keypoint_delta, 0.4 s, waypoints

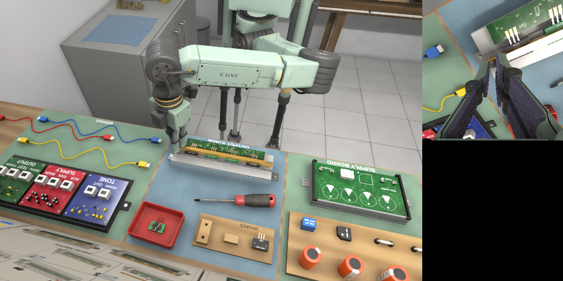R -98 545 468, 0 100 0, 77 0 -63, 8. Camera 622, -1 75 66, 100 1 0

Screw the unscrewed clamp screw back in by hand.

R499500501510500500489500501
